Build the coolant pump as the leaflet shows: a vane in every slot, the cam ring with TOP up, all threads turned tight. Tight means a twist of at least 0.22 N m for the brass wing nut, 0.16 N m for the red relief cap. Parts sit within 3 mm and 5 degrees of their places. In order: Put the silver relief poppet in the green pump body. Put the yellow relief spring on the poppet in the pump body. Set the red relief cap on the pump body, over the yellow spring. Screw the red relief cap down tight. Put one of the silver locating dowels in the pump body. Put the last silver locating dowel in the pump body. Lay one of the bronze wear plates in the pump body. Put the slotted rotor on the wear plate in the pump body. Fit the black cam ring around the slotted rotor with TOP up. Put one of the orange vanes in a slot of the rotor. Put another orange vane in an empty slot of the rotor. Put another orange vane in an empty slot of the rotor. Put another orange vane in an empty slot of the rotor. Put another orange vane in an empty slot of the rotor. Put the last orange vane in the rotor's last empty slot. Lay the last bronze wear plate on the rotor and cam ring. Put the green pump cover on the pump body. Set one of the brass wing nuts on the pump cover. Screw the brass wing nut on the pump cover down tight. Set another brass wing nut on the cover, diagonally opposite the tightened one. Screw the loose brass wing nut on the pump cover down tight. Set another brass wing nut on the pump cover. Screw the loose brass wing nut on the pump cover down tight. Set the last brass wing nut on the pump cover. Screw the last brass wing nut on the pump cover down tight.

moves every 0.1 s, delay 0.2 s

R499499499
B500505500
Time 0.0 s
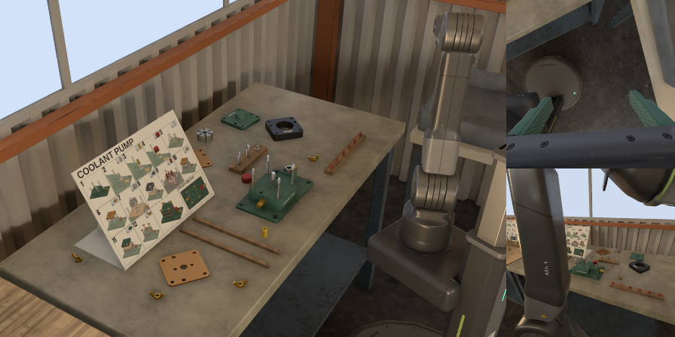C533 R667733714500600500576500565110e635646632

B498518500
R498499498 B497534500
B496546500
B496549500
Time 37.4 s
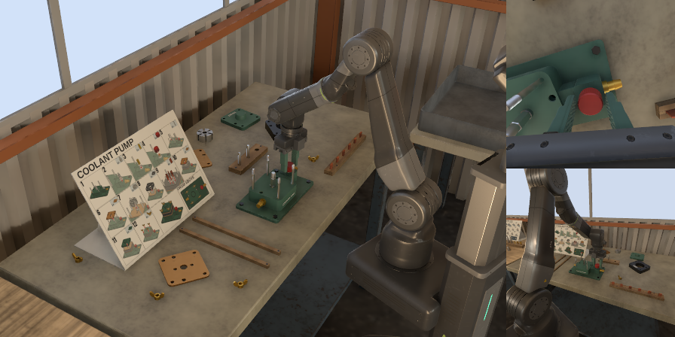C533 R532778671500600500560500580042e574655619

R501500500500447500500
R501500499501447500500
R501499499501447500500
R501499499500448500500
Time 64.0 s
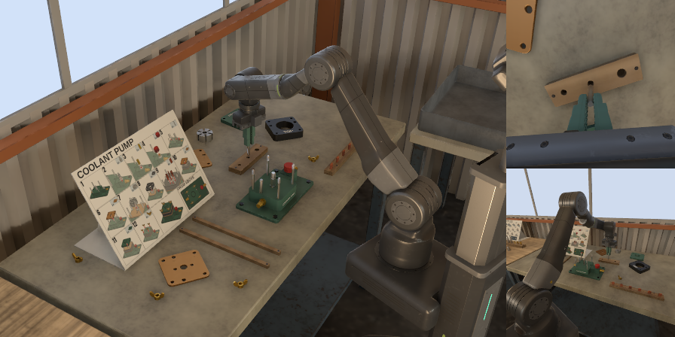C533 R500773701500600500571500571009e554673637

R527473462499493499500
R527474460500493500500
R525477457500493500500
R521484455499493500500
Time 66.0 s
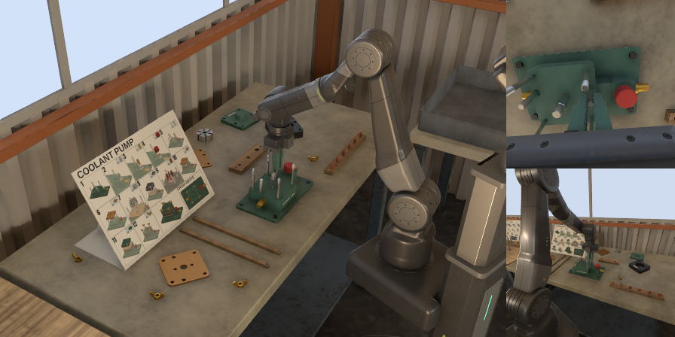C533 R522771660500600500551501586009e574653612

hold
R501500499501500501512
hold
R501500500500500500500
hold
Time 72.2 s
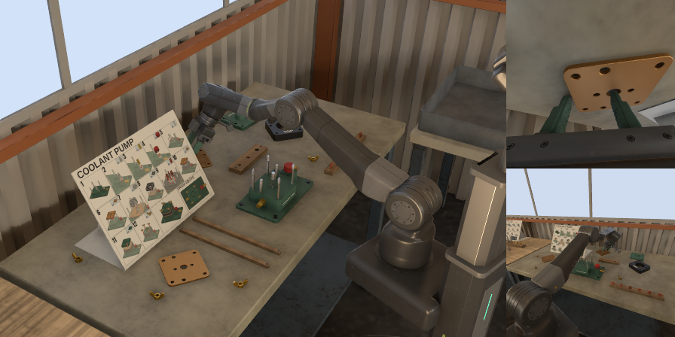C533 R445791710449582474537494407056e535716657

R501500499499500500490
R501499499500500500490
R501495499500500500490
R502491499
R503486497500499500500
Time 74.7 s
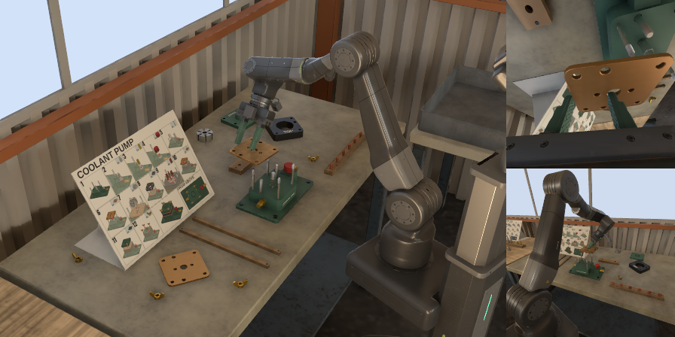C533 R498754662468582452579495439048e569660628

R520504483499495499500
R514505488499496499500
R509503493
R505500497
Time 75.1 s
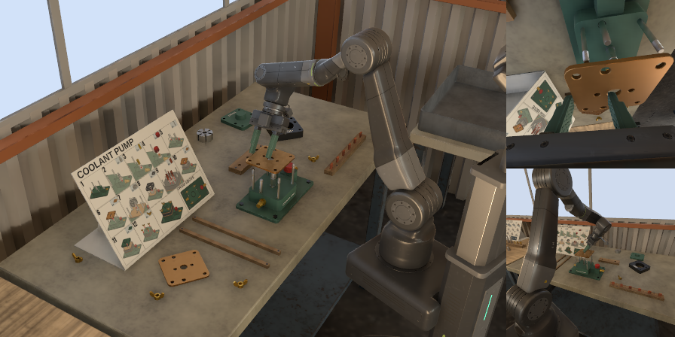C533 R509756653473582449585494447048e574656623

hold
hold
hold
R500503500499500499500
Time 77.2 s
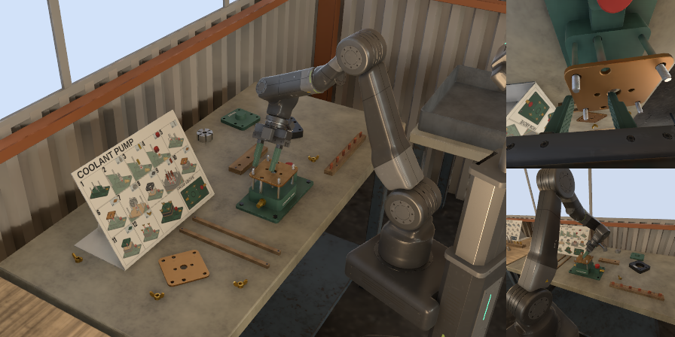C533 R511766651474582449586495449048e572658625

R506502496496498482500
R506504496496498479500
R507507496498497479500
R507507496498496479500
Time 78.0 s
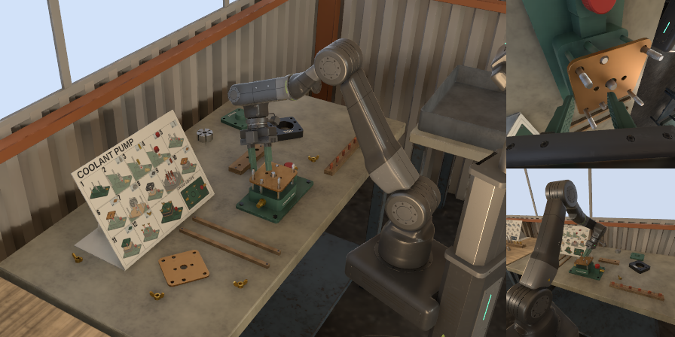C533 R509769651513584447578458453046e559666627

R507512496498496485500
R508514495498497489500
R507512495
R506508497498499496500
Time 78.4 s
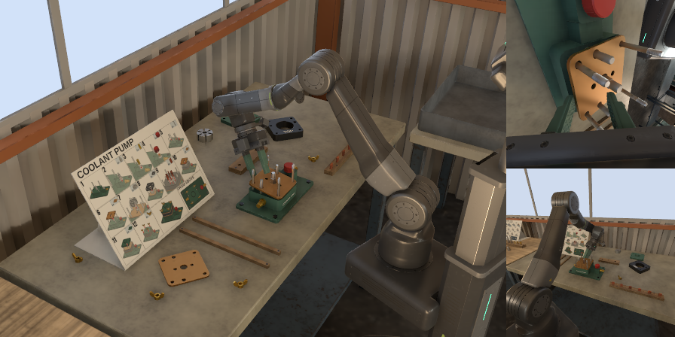C533 R509773651534579448570442458045e548674629

hold
hold
R501499500500500500500
hold
hold
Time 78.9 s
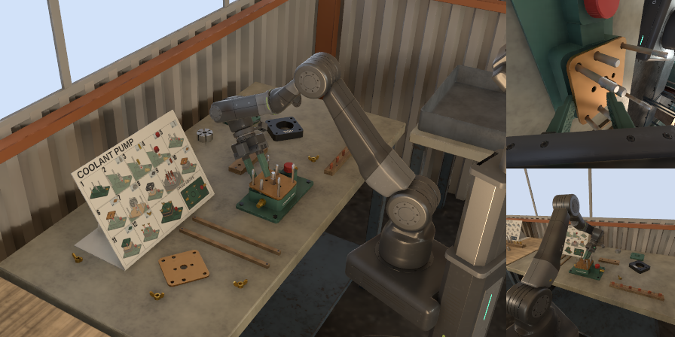C533 R510775651537577448568440459044e545677630

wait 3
R502501500
R501503500499500499500
R499502502
R496502503
R497501503
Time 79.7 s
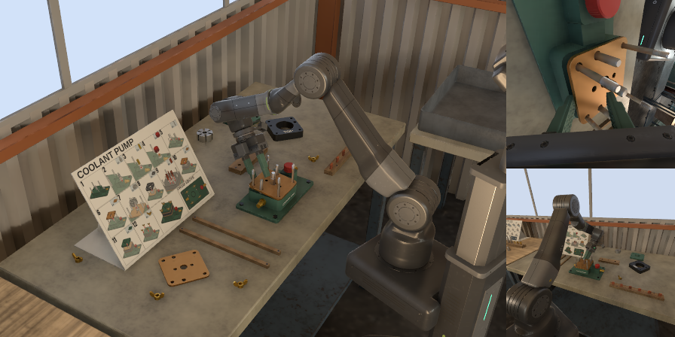C533 R510776651537577447568439459044e545677630

hold
hold
hold
R501499499500500500508
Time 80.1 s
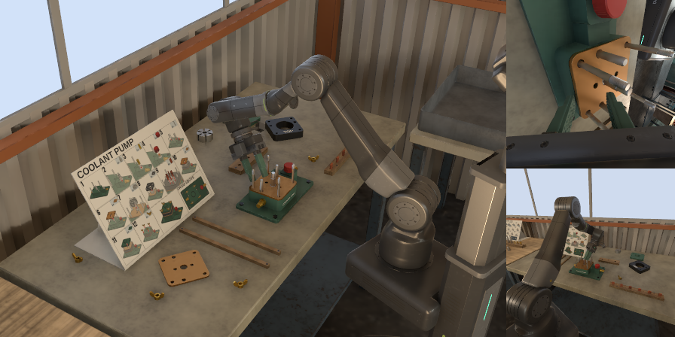C533 R508776652538576447568438459044e544679631

hold
hold
hold
R501493500
R501480500
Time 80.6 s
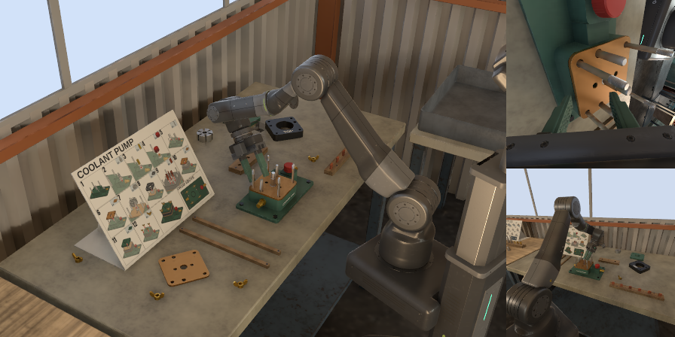C533 R508776652538576447568438460052e544679631

R501468501
R500460503500501501500
R494466511501505502522
R487480522502511505500
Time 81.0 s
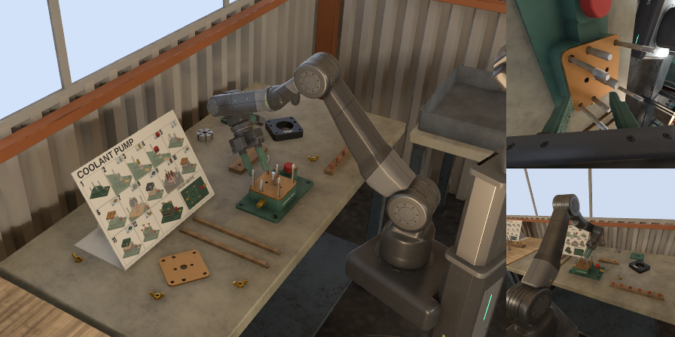C533 R508769652538576447568438459052e546676630

R482493531502515507500
R480498535503517507500
R480500535504517507500
R480501535504517507500
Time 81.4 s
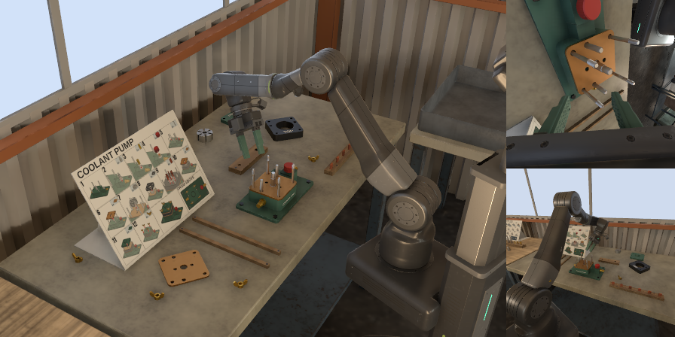C533 R503759661525579445565444449069e550675633

R480501535504516507500
R480502535505516507500
R480503535506516507500
R481504536506517506500
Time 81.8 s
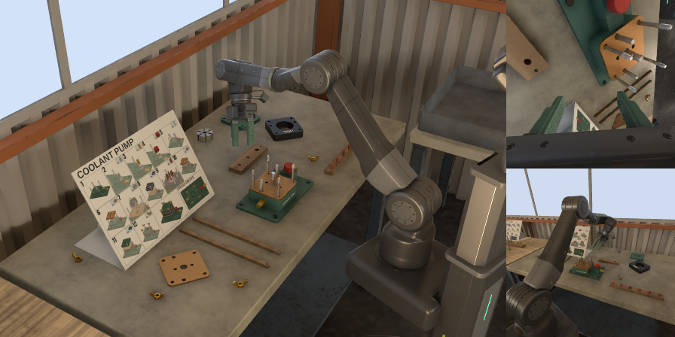C533 R494760676503584445555453431074e550680641

R481504536506517506500
R481505536507517505500
R480505536507516505500
R480506537507516505500
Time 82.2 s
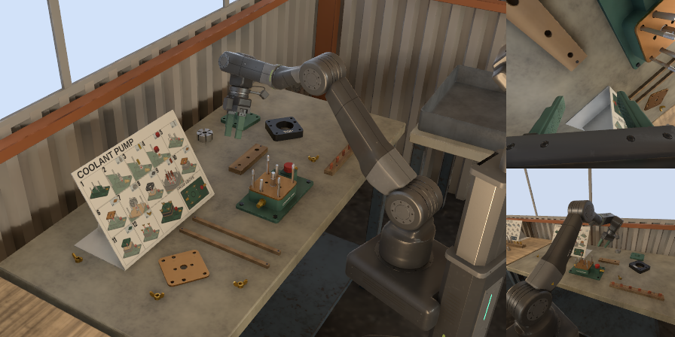C533 R485761691483587454540463416074e551684648

R481507537508517504500
R482508536508517504500
R482508536508516504500
R483510537508516503500
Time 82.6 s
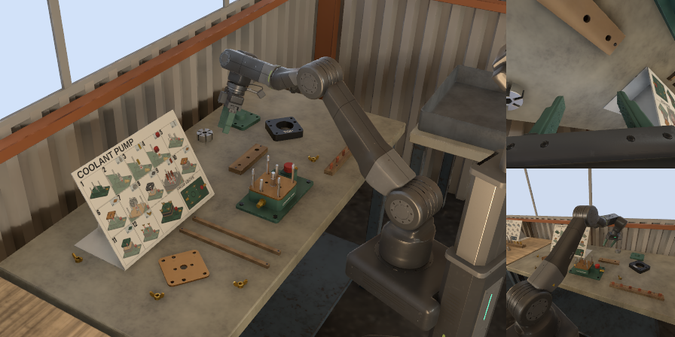C533 R476764707469590469520474405074e549690652

R483511536509517502500
R483513535509517502500
R484516534509516501500
R485519533509516501500
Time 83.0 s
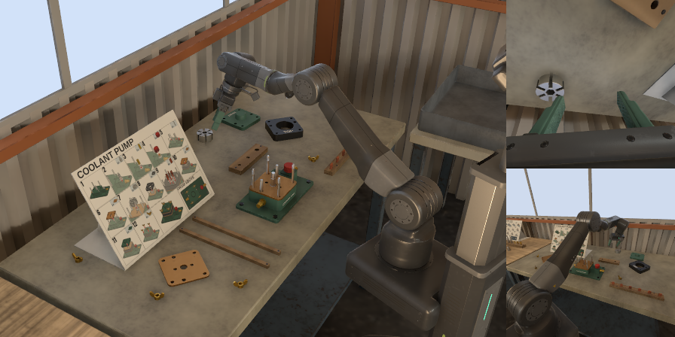C533 R468768723460591488497486401074e546697656

R488519526508515501500
R492517517506511501500
R496512509504507500500
R499505504
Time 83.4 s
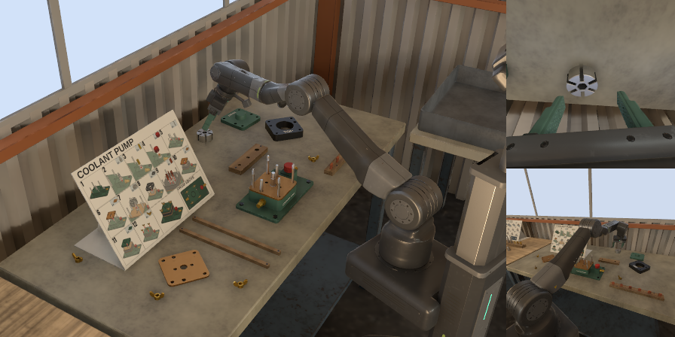C533 R462776737458590508474497403074e542706658

hold
hold
hold
R499507500
R496515501
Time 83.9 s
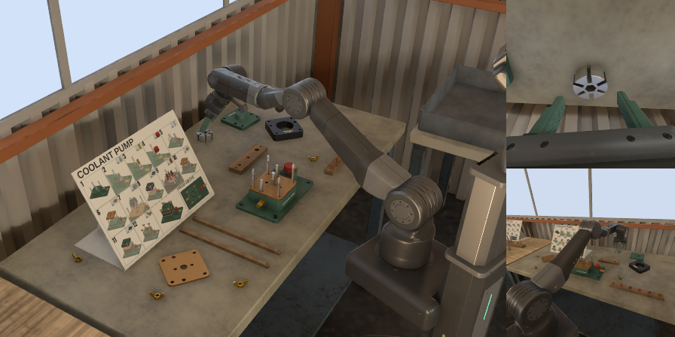C533 R461779740458590514468500405074e540709658

R495518501
R496514501
R498513500
R499511500
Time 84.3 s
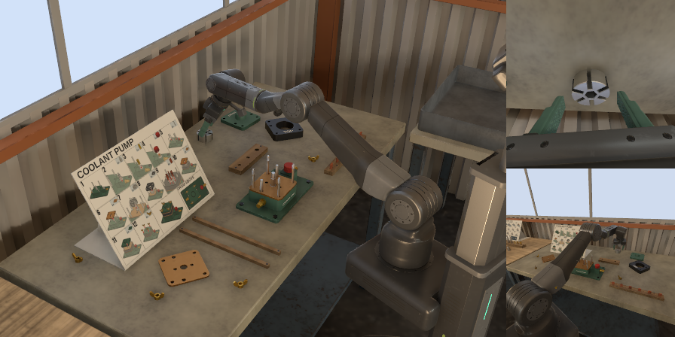C533 R459785740459590514469500405074e539713659

R499507499
hold
hold
R501498500501500500460
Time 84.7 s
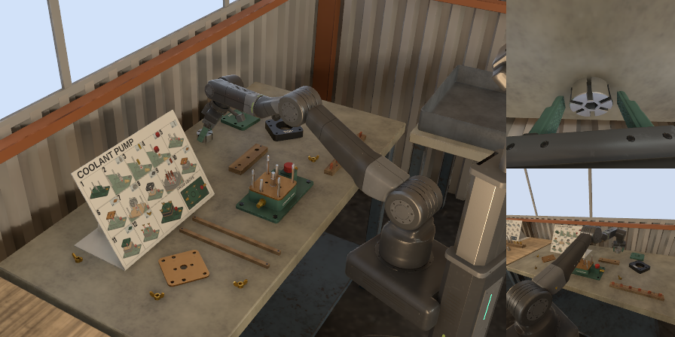C533 R458790740459590513469500405074e538716660

R501499500501500500460
R501499499500500500460
R501499499500500500460
R501499499500500500490
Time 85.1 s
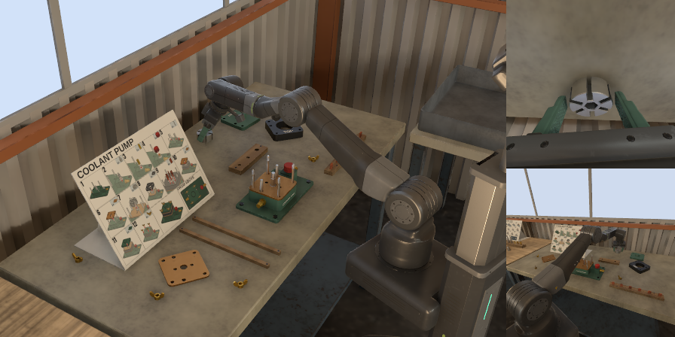C533 R458790741459590514469501405058e538716660

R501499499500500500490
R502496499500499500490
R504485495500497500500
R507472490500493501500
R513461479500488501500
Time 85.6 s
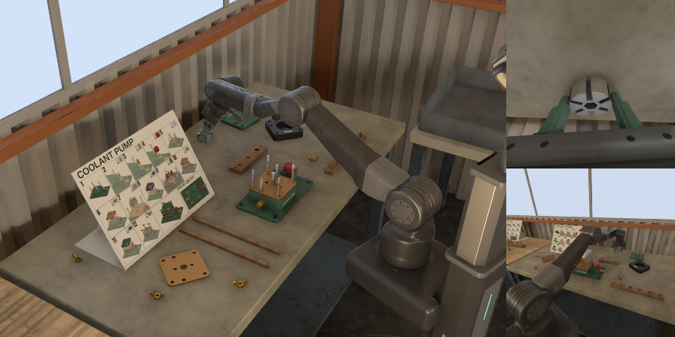C533 R458790740459590514469500405057e538716660

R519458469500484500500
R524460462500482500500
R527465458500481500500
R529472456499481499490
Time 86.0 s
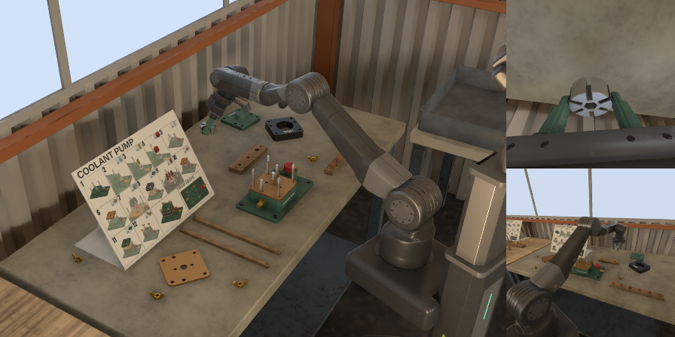C533 R463776732456590507485501401057e543700656

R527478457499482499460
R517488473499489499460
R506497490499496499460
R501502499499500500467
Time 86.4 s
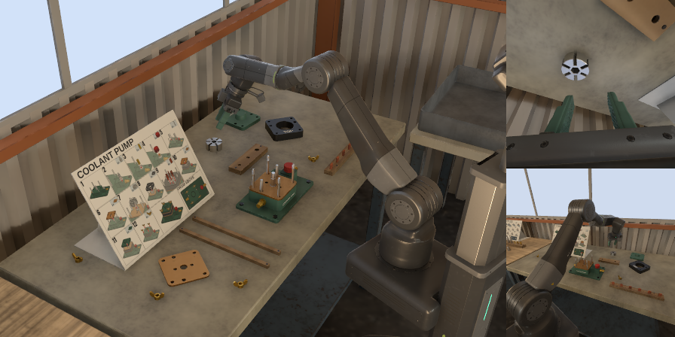C533 R474763715456590496512501401047e553681646

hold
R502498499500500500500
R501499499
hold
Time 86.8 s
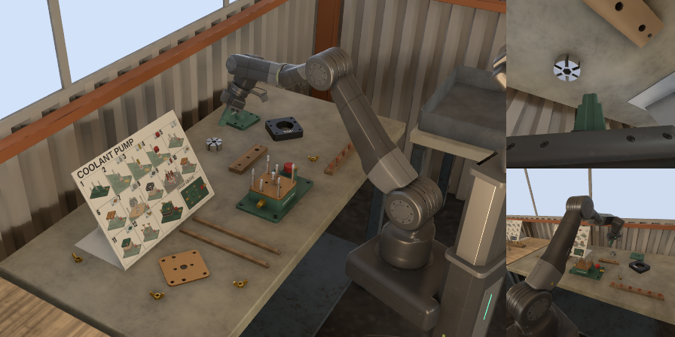C533 R475763713456590494514500401000e554679645

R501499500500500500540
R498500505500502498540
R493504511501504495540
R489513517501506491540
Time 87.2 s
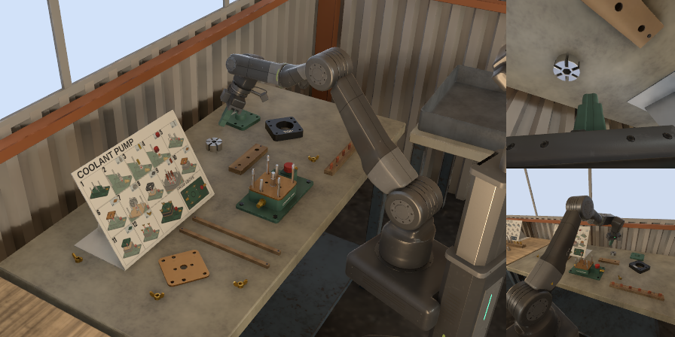C533 R475763713457590494515500401000e554679645

R488520520501508489540
R490526519501509488540
R493529514500509488528
R497525509500508490500
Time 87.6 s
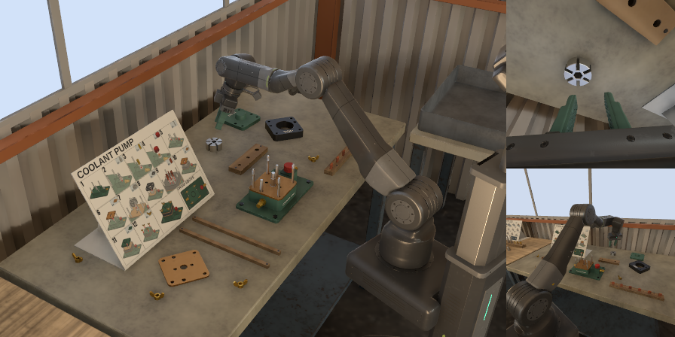C533 R471768719467594498506500400046e547689650

R499519504500506493500
R501510501501503496500
hold
R501499500500500500500
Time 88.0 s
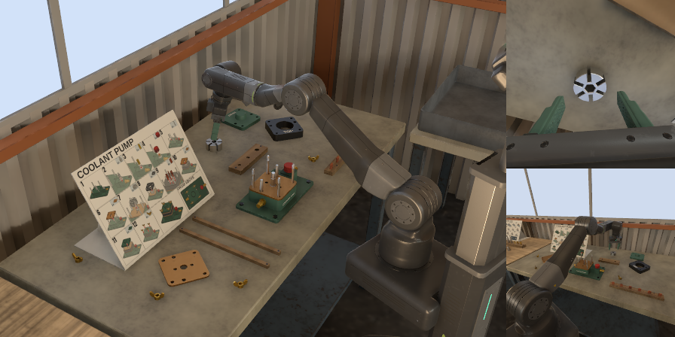C533 R469778724481598501495500400074e539703653

hold
hold
R500507499
R498515499
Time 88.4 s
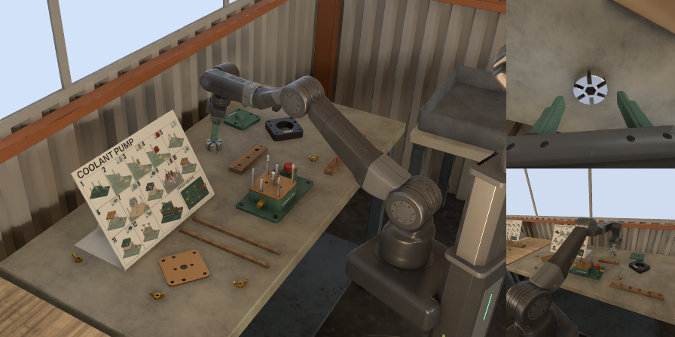C533 R469780724483599501494500400074e538705653

R497518500
R498516500
R500514500
R500512499
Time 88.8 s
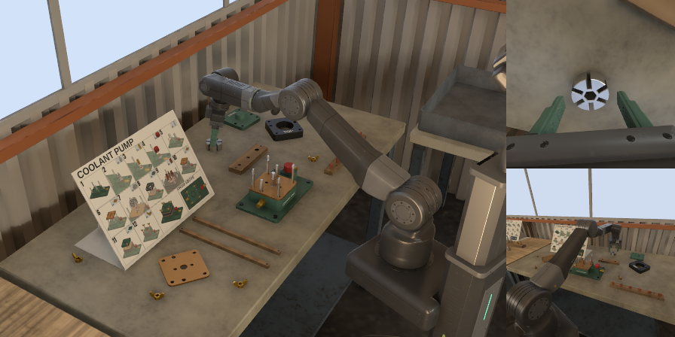C533 R468785724483599501494500400074e537708654

R500507500
hold
hold
R502498499500500500460
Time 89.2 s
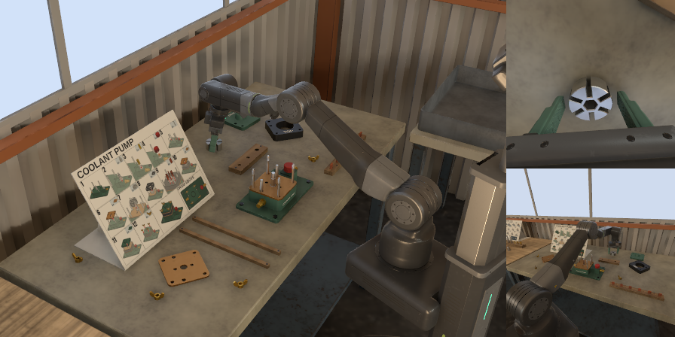C533 R467790724483599501494500400074e536710654

R502499499500500500460
R501499499500500500460
hold
hold
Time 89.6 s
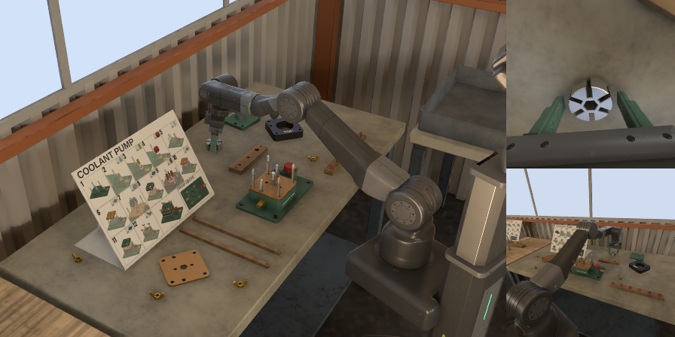C533 R468790724483599501494500400074e536710654

R501499500500500501460
R501497499500500501490
R503486496500497500490
R506472492500493500490
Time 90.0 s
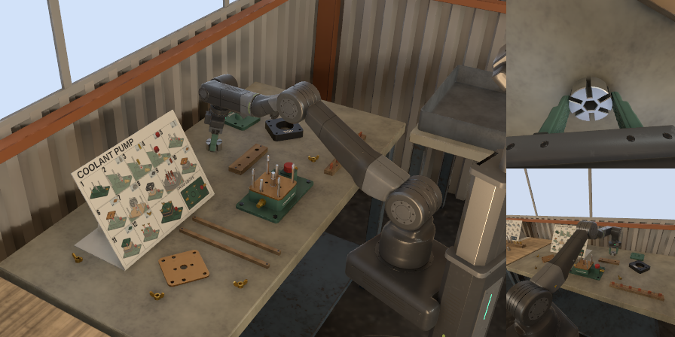C533 R468790724483598501494500400057e536710654

R512460483501489500500
R518456474501486500500
R522458466500484500500
R525463463499484500500
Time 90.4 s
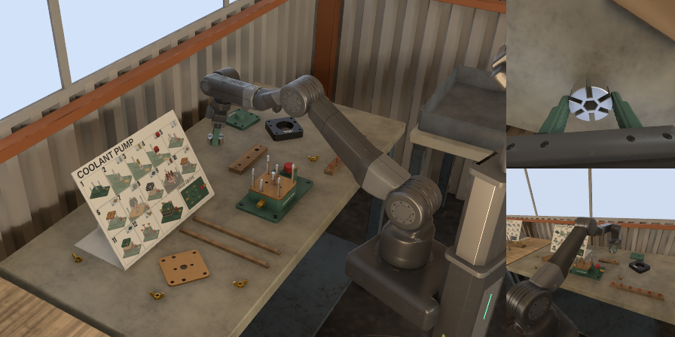C533 R470781721483598499503500400057e539701652

R526469460499483500500
R528472458500483500500
R529476456500483500500
R530478455500484500500
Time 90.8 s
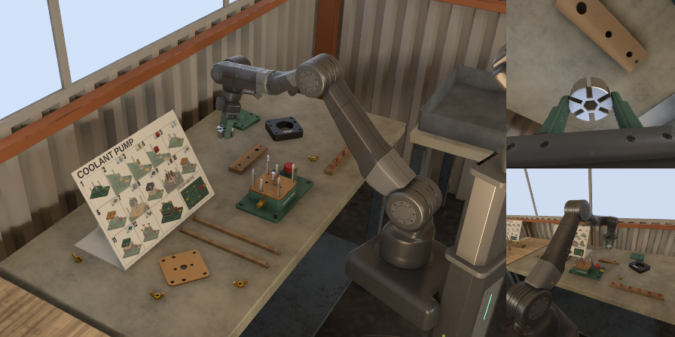C533 R480766706483598495527500404057e549680641

R530481454499484499500
R530484453499483499500
R531488453500483500500
R532490453500484500500
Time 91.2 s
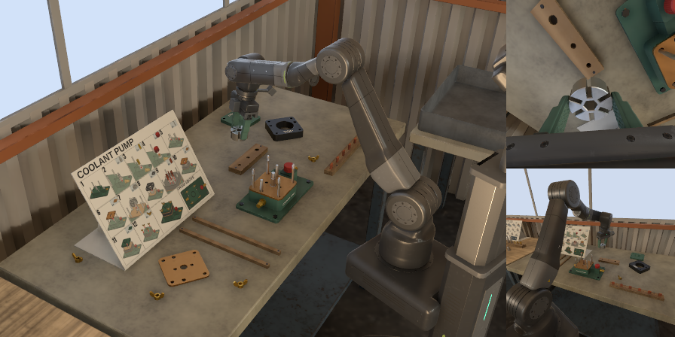C533 R492757687484598492549501413057e561665628

R532494453499484500500
R531499454499483499500
R530506455500483499500
R529512457500484500500
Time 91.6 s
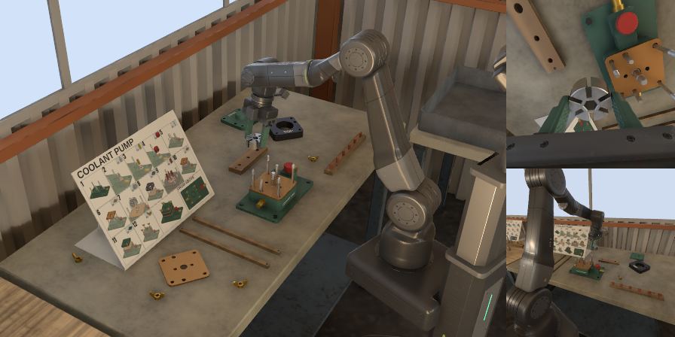C533 R506753667487598488569501428057e574654616

R522516468499488500500
R514516480499491500500
R506510491
hold
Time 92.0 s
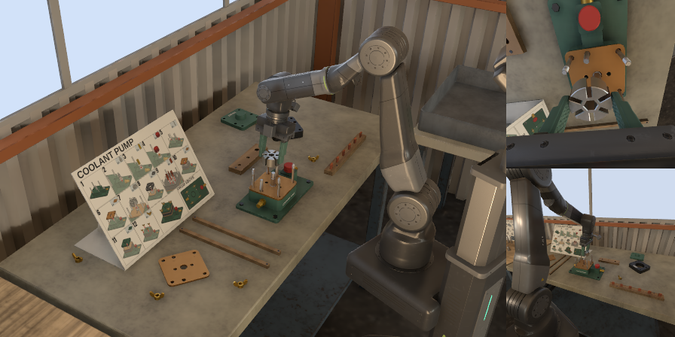C533 R517759650490598486583500445057e582650608

hold
hold
R501504500501500500500
R501510501
R500512500
